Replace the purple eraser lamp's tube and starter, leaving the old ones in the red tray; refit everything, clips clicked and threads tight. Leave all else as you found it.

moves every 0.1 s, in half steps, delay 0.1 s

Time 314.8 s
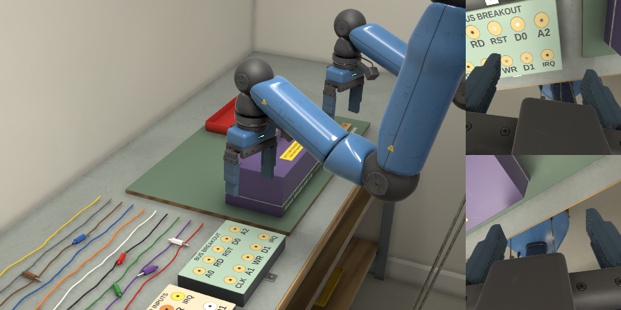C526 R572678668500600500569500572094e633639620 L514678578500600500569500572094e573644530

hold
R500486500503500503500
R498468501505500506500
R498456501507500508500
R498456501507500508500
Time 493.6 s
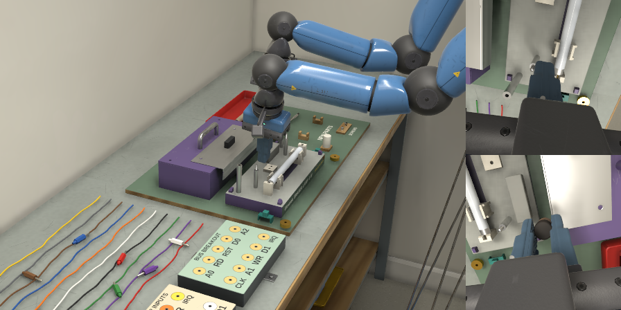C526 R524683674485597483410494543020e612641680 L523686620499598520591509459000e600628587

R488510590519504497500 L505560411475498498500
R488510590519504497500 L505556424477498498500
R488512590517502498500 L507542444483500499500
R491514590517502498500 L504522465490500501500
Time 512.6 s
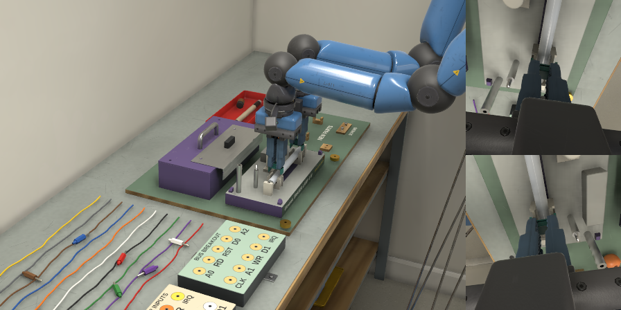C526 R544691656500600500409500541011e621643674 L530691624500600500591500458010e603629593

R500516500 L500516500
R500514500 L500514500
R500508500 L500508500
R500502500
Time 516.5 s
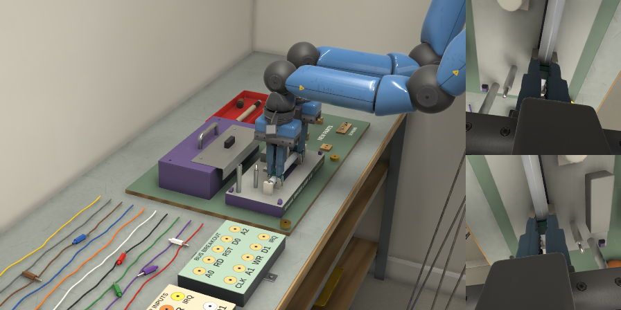C526 R544695656500600500409500542012e622644675 L530695624500600500591500459010e603629593

hold
R500500500
R500498500 L500498500
R499478498 L497482500
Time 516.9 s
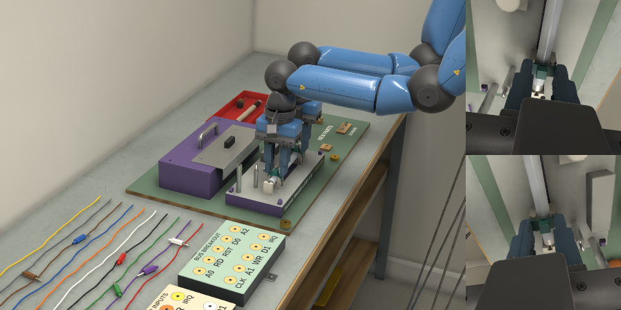C526 R545695656500600500409500542026e622644675 L530695624500600500591500459025e604629593

R497458500 L497460500
R486460491 L491454489
R474476480 L480458477
R450500464 L462466459
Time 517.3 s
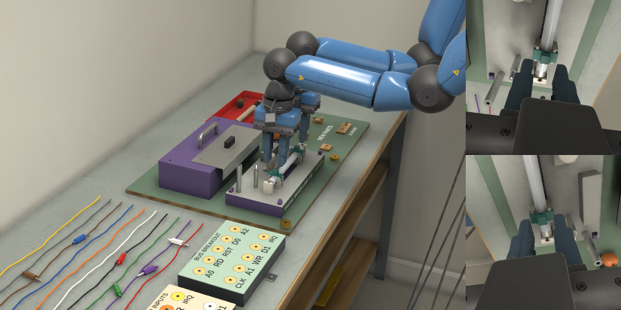C526 R543688655500600500409500542026e620643674 L529687623500600500591500459025e603629592

R434518452 L444474442
R438520453 L436478433
R454516466 L438478435
R477508483 L452482449
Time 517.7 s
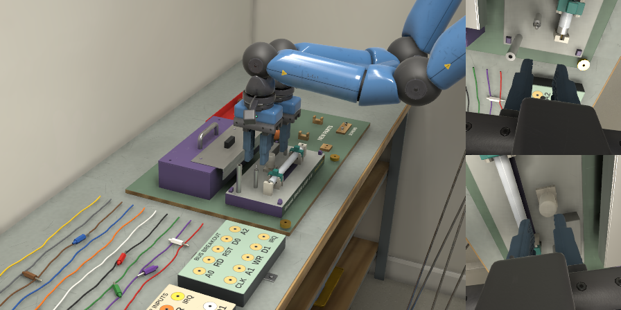C526 R530691646501600500409501541026e607639669 L516681610500600500591500459025e595624589

R495500497 L470486465
L488490484
hold
hold
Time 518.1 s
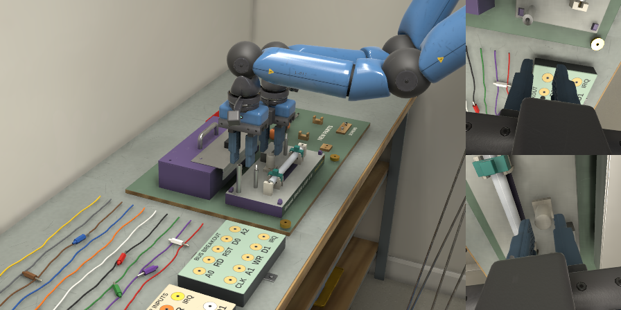C526 R528692644500600500409500542026e604637668 L510678604500600500591500459025e588618586

R500500500500498500500 L500502500
hold
hold
R502500499500500500474
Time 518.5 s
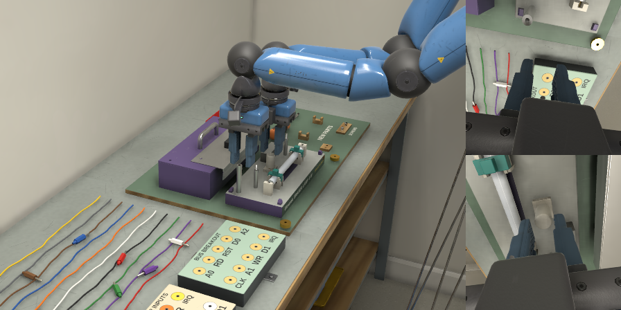C526 R528692644500600500409500541026e604637668 L510679604500600500591500459025e589619586

hold
hold
hold
hold
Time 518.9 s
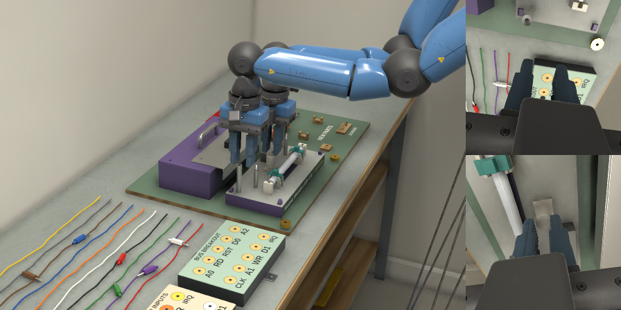C526 R528692644500600500409500541010e604637668 L511679604500600500591500459025e589619586

hold
hold
R500504500
R500508500
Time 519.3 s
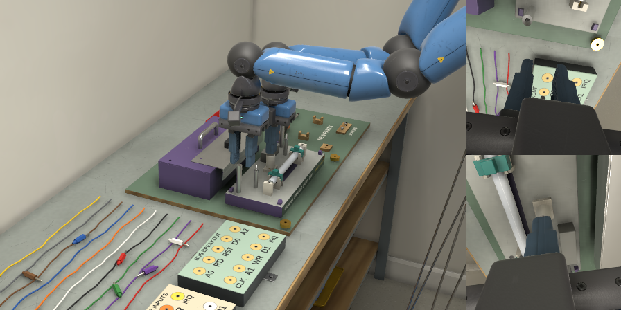C526 R528692644500600500409500541000e604637668 L510679604500600500591500459025e589619586

R500510500
R500512500
R501512502
R501518502
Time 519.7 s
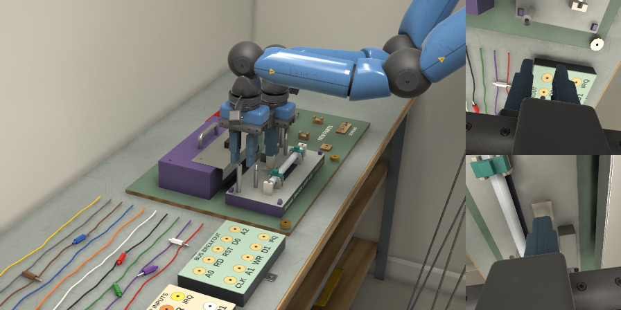C526 R528693644500600500409500541000e604637668 L511679604500600500591500459025e589619586

R501524502
R503530500
R503536500
R501538502
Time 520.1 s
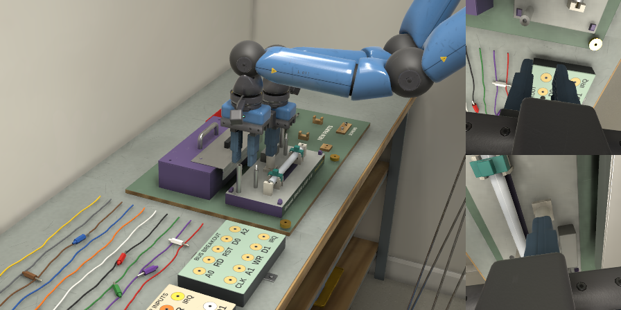C526 R528693644499600500409499541000e604637668 L511678604499600500591500459025e589618586

R500536500
hold
hold
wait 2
R500514500
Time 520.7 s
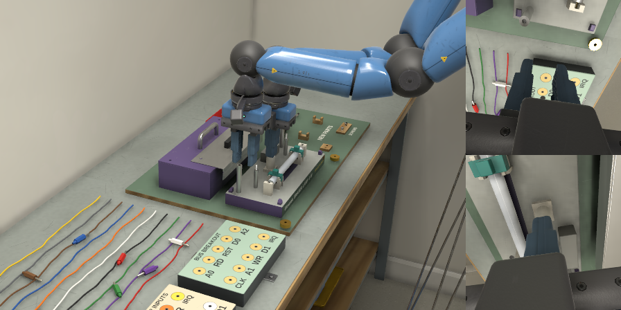C526 R528694644500600500409499541000e604637668 L511678604499600500591501459025e589619586

R500492500
R496468501
R487450503
R465460517
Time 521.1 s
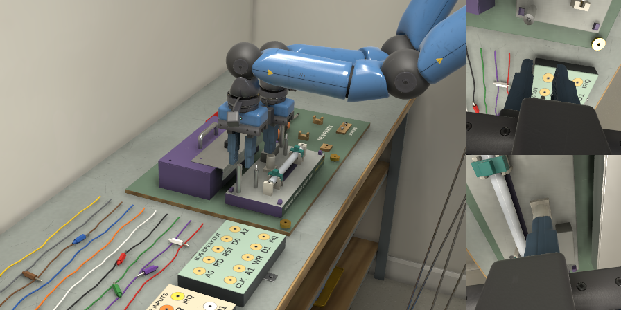C526 R527690644500600500409500541000e604637668 L510679603500600500591500459025e589619586

R437478531
R418490540
R411494541
R425494533
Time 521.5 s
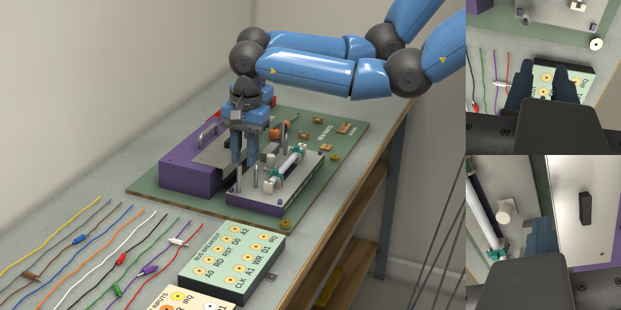C526 R513685652500600500409500541000e592631668 L511678604500600500591500459025e589619586

R450494522
R478496511
hold
hold
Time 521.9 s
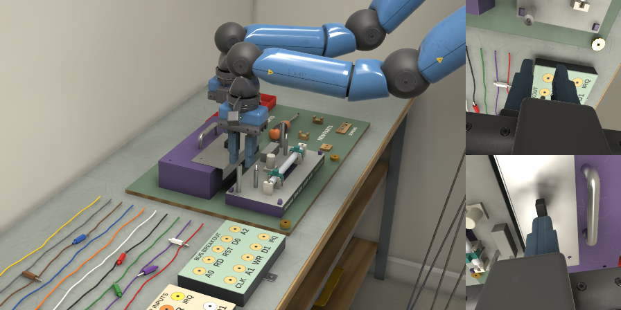C526 R503685656501600500409501541000e582623669 L510679604500600500591500459025e589619586

hold
R499502498500502500528
hold
R500500500
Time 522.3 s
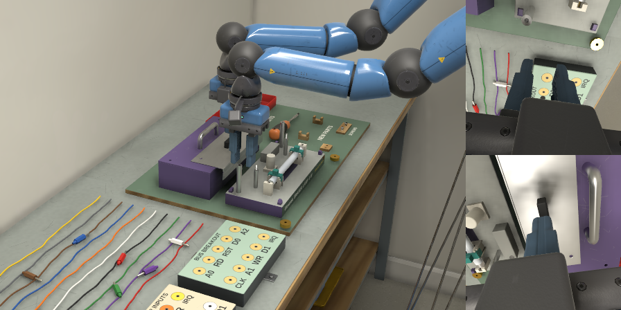C526 R503685656500600500409500541000e582623669 L511679604500600500591500459025e589619586

hold
hold
hold
hold
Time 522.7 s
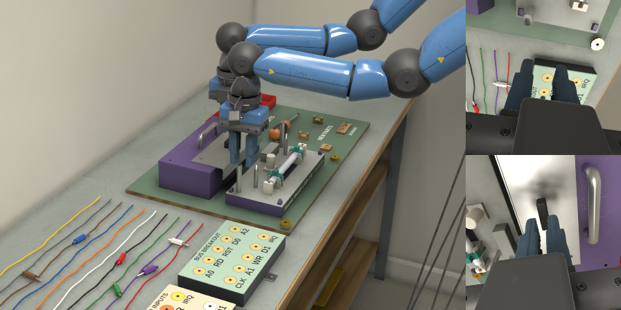C526 R503684656500600500409500541019e582623669 L510679604500600500591500459025e589619586

hold
R500502500
R500512500
R500522500
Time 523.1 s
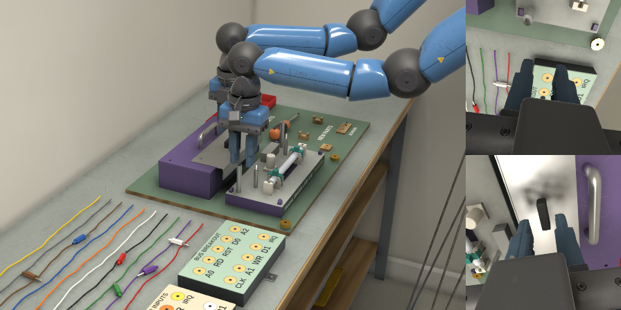C526 R503685656500600500409500541028e582623669 L510679604500600500591500459025e589619586

R500526500
R502526499
R500524500
R499520498
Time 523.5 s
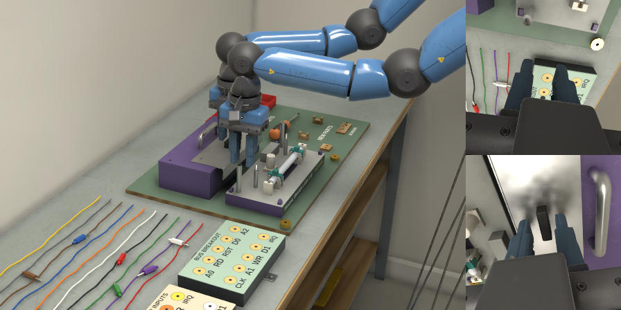C526 R503691656500600500409500541028e581622669 L510679604500600500591500459025e589619586

R500510500
hold
hold
R500498500501500502472
hold
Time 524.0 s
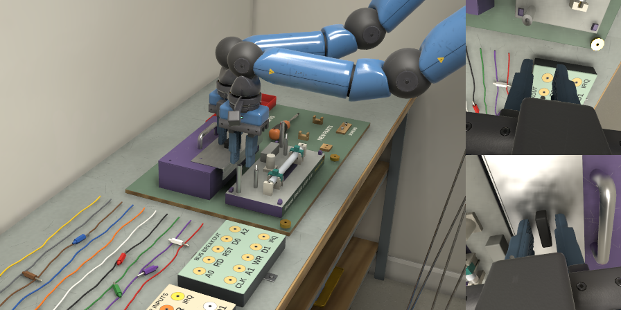C526 R503693656500600500409500541028e581622669 L510679604500600500591500459025e589619586

R502500499
hold
hold
hold
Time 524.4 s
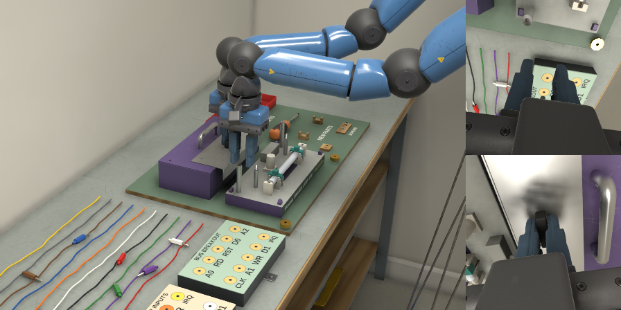C526 R503693656500600501409500541012e581622669 L510679604500600500591500459025e589619586

R500490500
R500474500
R504456499
R513440497
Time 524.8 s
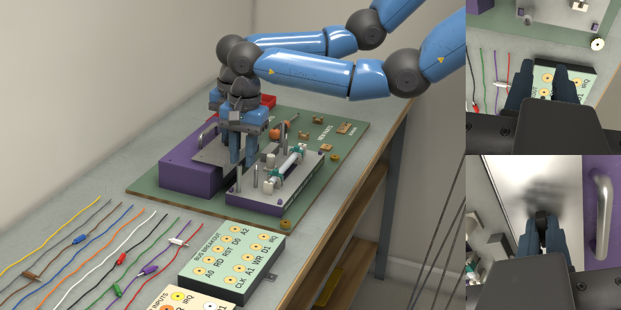C526 R503691656500600500409499541011e582622669 L510679604500600500591500459025e589619586

R531442486
R553460475
R572482467
R582496463
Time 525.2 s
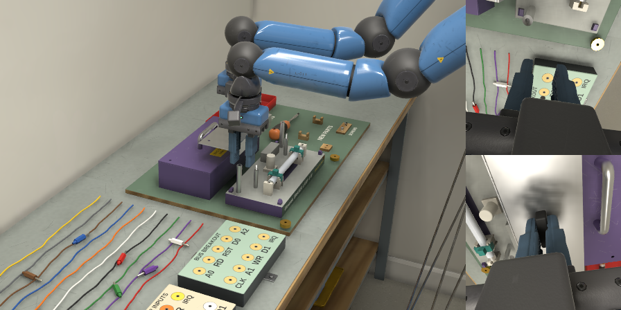C526 R510680653499600501409499541011e588628668 L510679604500600500591500459025e589619586

R585504460
R583506462
R572510469
R553518478
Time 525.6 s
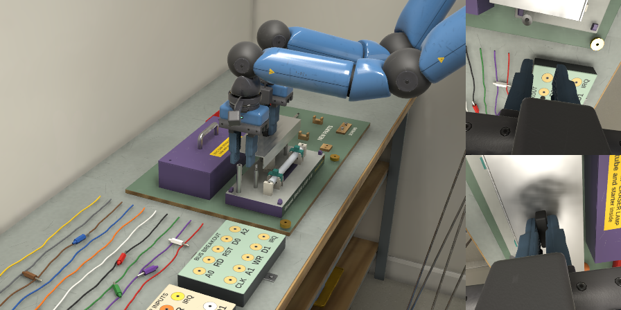C526 R528680644499600501409499541011e603637667 L510679604500600500591500459025e589619586

R529526485
R510530494499500498500
R502524499
R500510500
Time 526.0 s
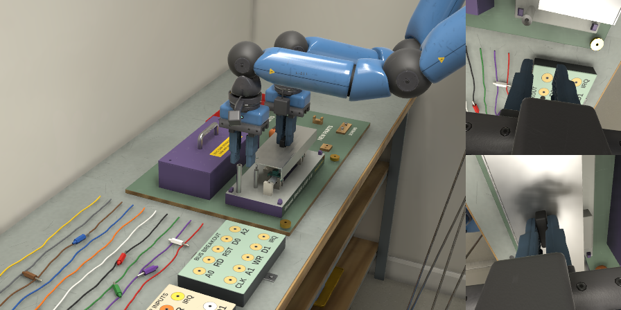C526 R536685641500600500409500541011e610639668 L511679604500600500591500459025e589619586

R501502502
hold
hold
R500504500
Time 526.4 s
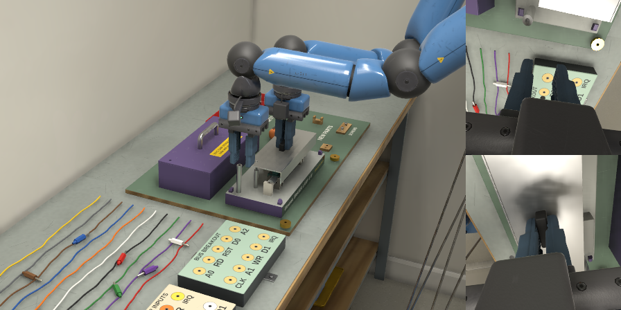C526 R535687641500600500409500542011e610639668 L510679604500600500591500459025e589619586

R500512500501500502500
R500516500
R500514500
R500512500
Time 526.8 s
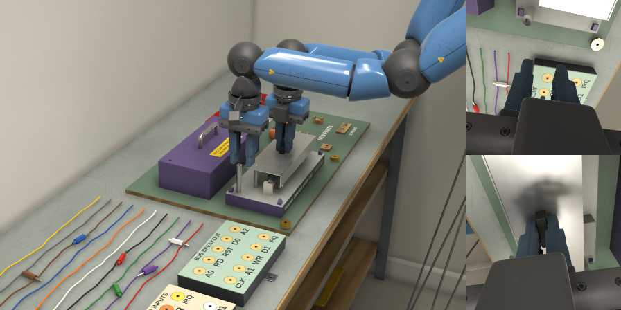C526 R535689641500600501409499541011e610640668 L510679604500600500591500459025e589619586

R500510500
hold
hold
R500500500500500500523 L504504499500474500508
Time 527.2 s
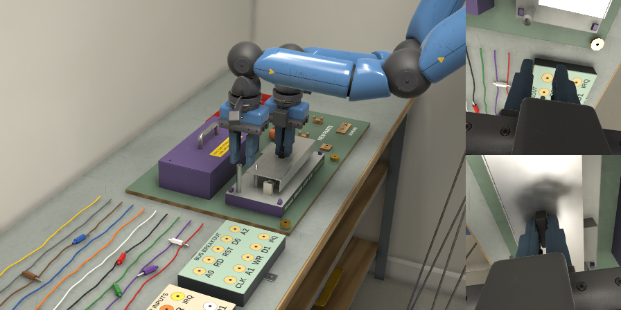C526 R535691641499600501409499542011e611640668 L510679604500600500591500459025e589619586

L510510496500444500500
L516514494500418500500
L518516493500400500500
L519520491500392500500
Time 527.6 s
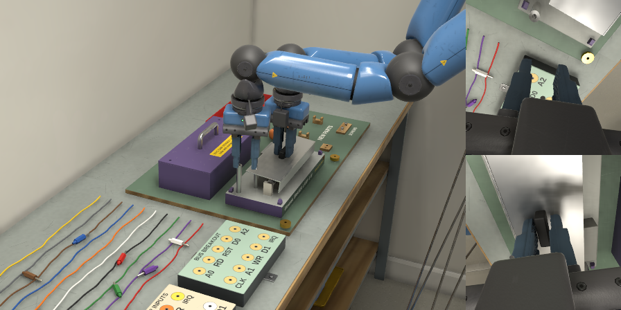C526 R535692641499600501409499542025e611640668 L512681603500600500600500497034e591621585

L519520491500388500500
L522520492500388500500
R503496500 L520518493500390500500
R503482500 L522520492500390500500
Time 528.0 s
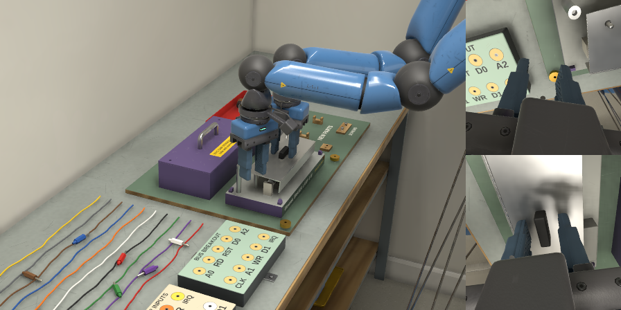C526 R535692641499600501409499542034e611640668 L517685601500600500569500572033e595625584

R501464502500496500500 L520520493500388500500
R507458508500484500500 L520520493500388500500
R517462517500470500500 L519518491500390500500
R537480534500454500500 L522520492500390500500
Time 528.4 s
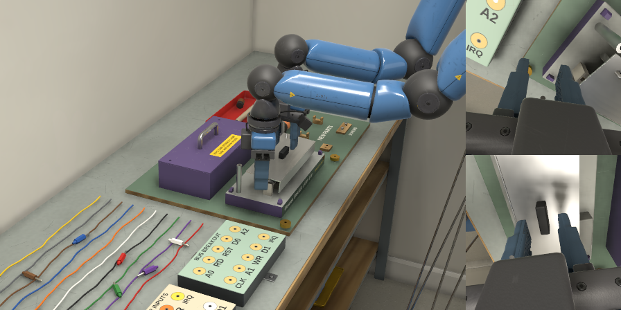C526 R536685642499600501407499536034e611640668 L521690599500600500491500600033e600629583

R556494552502444499500 L520518493500388500500
R568500566502436499500 L522518492500388500500
R570504569500432500500 L520518493500390500500
R569512567499430498500 L520520493500390500500
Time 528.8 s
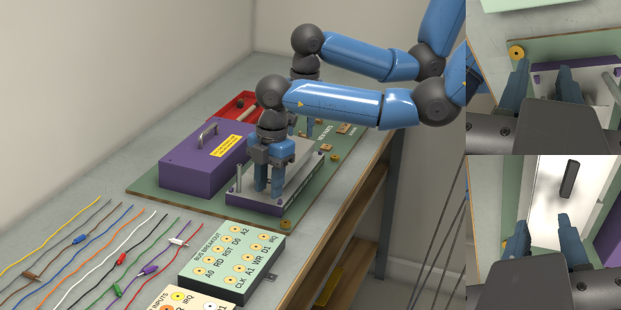C526 R547682652499600501400499496034e622644673 L526694597500600500419500558033e604632582

R568520566502428499500 L520520493500388500500
R563536560502426499500 L522520492500388500500
R557554553502426499500 L519520491500390500500
R549564547502430499500 L519520491500390500500
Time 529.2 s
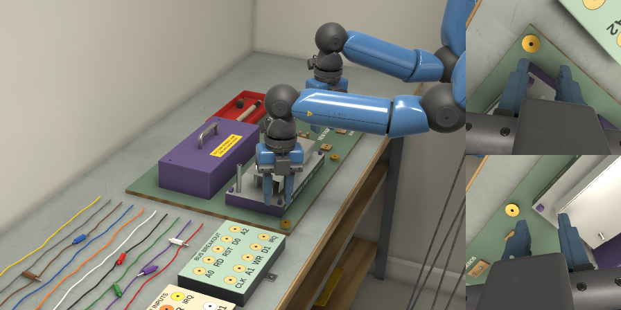C526 R562687667499600500417499444034e639646679 L530699596500600500403500477033e608634580

R541566541500436500500 L519518491500394500500
R527556527500450500500 L516514494500414500500
R513542512501466502500 L510510496500438500500
R504522505501482502500 L504506499500466500500
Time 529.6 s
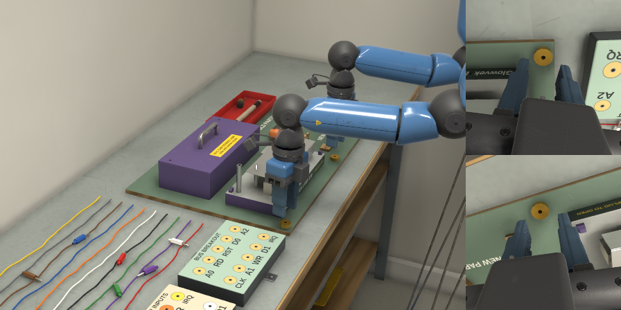C526 R571701675500600500452500413034e651646680 L534703594500600500446500416033e612637579

R501506502500494500500
hold
hold
R499516498 L502516499
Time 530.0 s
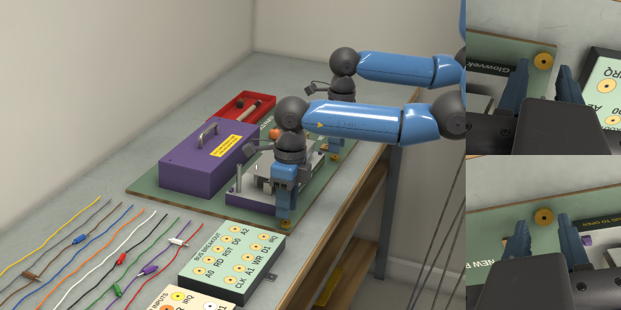C526 R572704676500600500459500409034e652645680 L535704594500600500459500409033e613637579

R499532498 L502532499
R497532500 L499534498
R497524500 L499528498498500501500
R500514500 L500514500
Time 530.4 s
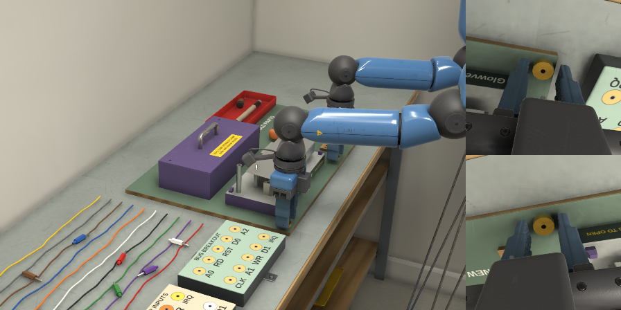C526 R571710676500600500459500409034e651645680 L535710593500600500459500409033e612636579

L501504502500500500500
hold
hold
R500500500500500500493 L500498500500500500493
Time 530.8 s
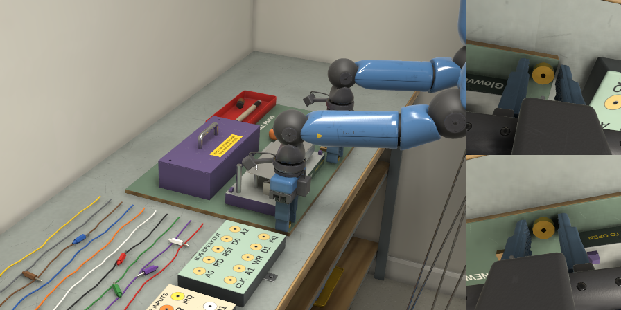C526 R571711676500600500459500409034e651645680 L535711594500600500459500409033e612636579

hold
hold
R500498500500500500493 L500500500500500500493
L500498500500500500493
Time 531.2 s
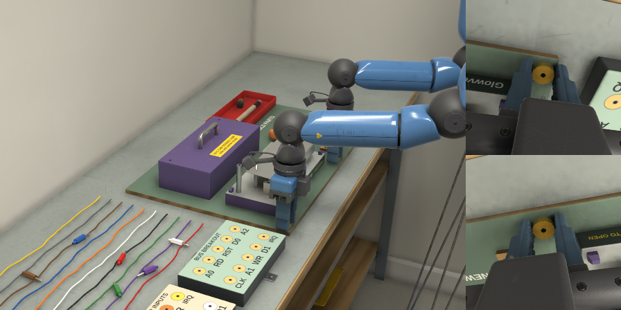C526 R571711676500600500459500409023e651646680 L535711594500600500459500409024e612636579

R500498500500500500493
L500500500500500500493
R500500500500500500493
R500498500500500500504 L500496500
R500482500 L500482500
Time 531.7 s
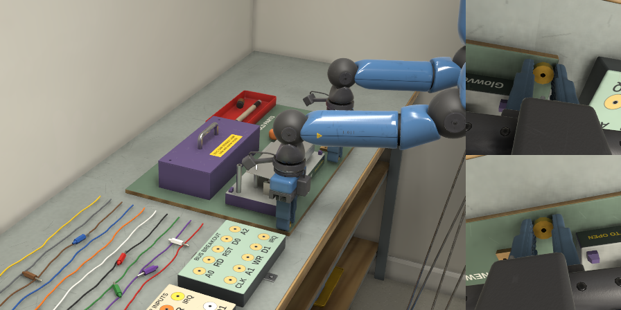C526 R571711676500600500459500409022e651646680 L535711594500600500459500409023e612636579

R500462500 L500464500
R496440498500494500500 L498442504500504500500
R488426495500486500500 L495426512500506500500
R467422489502482499500 L485424529500508500500
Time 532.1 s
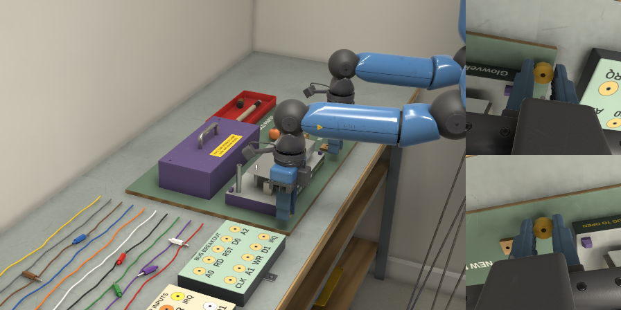C526 R571703676499600500461500408022e651646680 L534703594500600500458500409023e613637579

R447428485502482499500 L473428545500510500500
R428444478499482498500 L463444561499512498500
R415460476499482498500 L457460572499510498500
R411468474500484500500 L455466576502508499500
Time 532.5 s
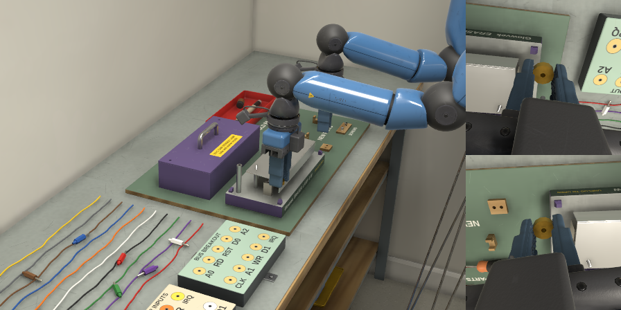C526 R560688672500600500474500404022e638646679 L530688603500600499451499413023e607633584

R417472475500484500500 L459470575503510500500
R433482478500486500500 L468482560501508502500
R451494484498490501500 L477494544500506500500
R474510491500494503500 L489510523
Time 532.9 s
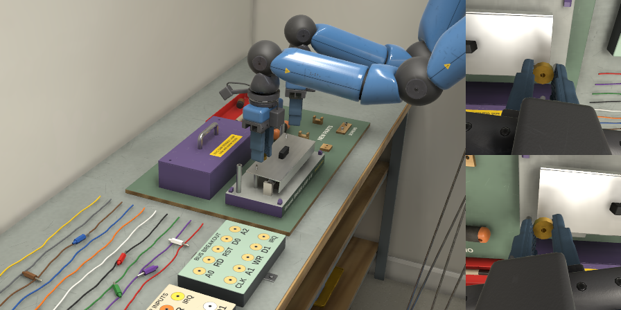C526 R542682667501600500486501401022e618643676 L520682619500600500445500416023e596623592

R492524497500496503500 L497522508501502502500
R502518499 L501518502
R503504500500500500500 L502506499
L502500499
